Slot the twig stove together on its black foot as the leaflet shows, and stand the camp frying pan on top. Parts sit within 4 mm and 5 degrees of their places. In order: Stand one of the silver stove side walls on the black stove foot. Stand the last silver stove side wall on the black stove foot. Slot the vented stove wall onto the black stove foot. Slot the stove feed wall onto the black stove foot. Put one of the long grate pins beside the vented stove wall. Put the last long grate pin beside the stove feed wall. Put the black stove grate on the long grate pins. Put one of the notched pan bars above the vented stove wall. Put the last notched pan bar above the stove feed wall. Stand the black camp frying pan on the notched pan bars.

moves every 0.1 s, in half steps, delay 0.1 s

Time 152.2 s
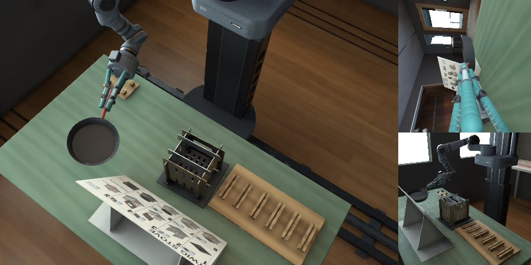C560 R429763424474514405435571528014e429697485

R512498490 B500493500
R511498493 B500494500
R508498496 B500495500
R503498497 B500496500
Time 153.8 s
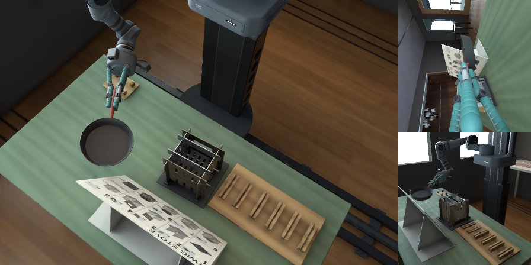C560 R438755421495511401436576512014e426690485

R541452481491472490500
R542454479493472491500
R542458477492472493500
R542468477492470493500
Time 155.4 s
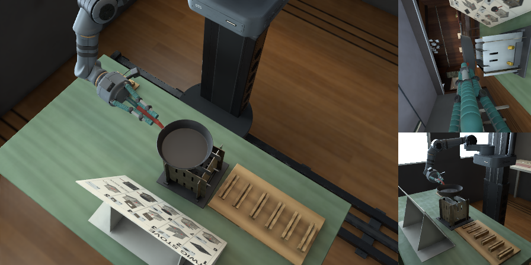C560 R473741398579500438464581455014e432687462

R515504486499490497500
R508500494499496497500
R503498497499498497500
R501498498499498497500
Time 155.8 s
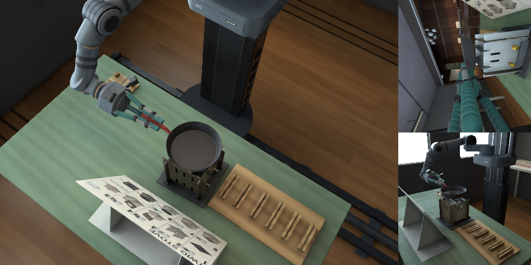C560 R476742395585501447469581451014e435691456

hold
hold
hold
R501506503501500498500
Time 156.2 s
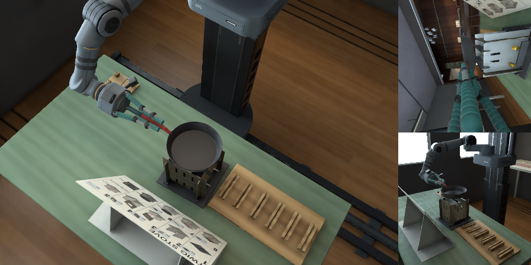C560 R476743395585501448469582451014e435691456

R501514503501498498500
R502516501501498498500
R500516500
R500512500
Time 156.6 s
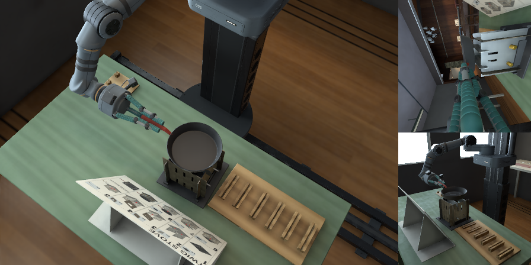C560 R476745395586501449470582452014e435694456

R501510503
R502506501501500498500
R500500500
hold
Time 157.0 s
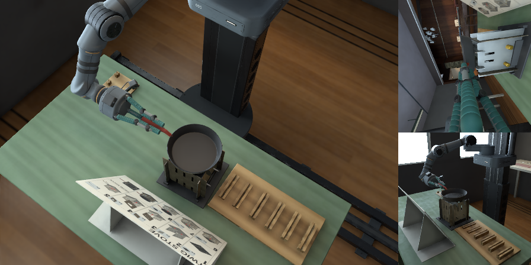C560 R477748395586501449470582452014e435696456

hold
hold
R500500500500500500530
hold
hold
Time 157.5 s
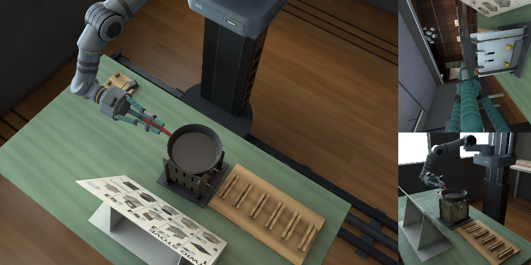C560 R476747395586502449470582452015e435696456

R500500500500500500500
hold
hold
hold
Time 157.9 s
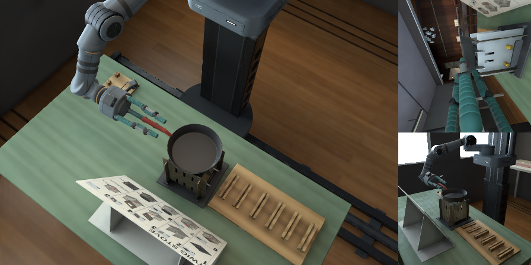C560 R476748395586502449470582452044e435696456

hold
R492500506
R478500513
R462500523
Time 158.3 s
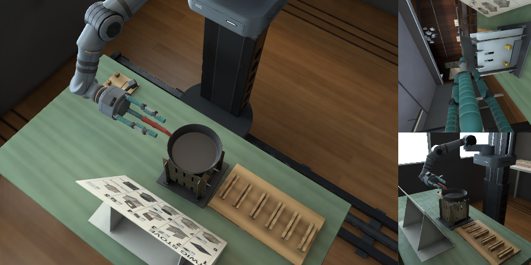C560 R475748396586502449470582452044e435696456

R453500530
R447500534
R446498534
R452492538500500500526
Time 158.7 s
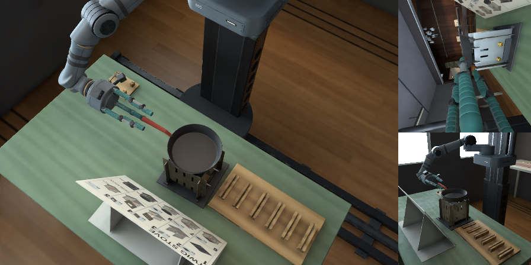C560 R464747403586502449470582452044e431699462

R467480545
R480474544e481468536
R493474538e485468529
R500482523e491476514
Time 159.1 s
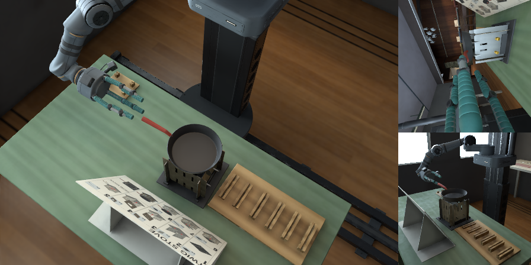C560 R458743412586502448469582452060e426697469

R502492507e497490503
R502500501e500502500
Re502502501
hold
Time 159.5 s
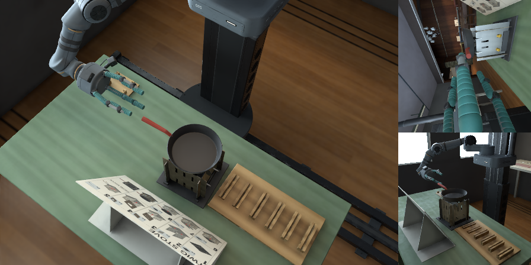C560 R458742414586502449469582452070e425693471

hold
hold
hold
R499500497
hold
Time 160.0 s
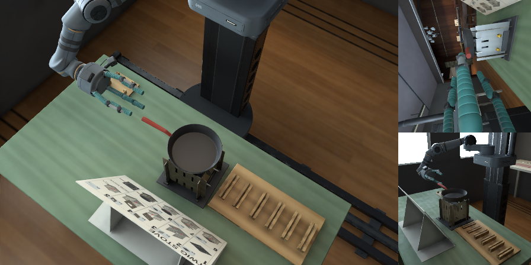C560 R458742414586502449470582452070e425694471

R500502500
hold
hold
hold
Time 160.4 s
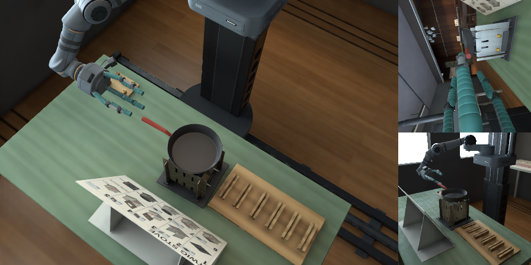C560 R458742414586502449470582452070e425694471

hold
hold
hold
hold
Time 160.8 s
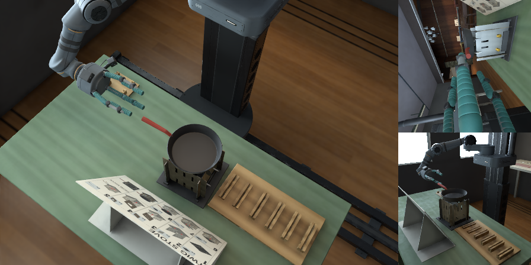C560 R458742414586502449470582452070e425694471

hold
hold
hold
hold
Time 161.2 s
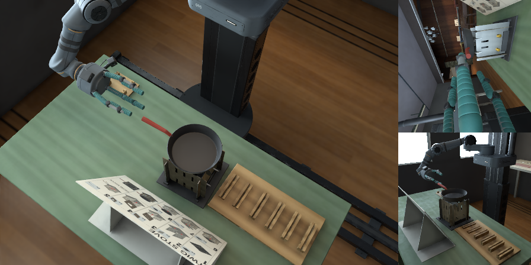C560 R458742414586502449470582452070e425694471

done
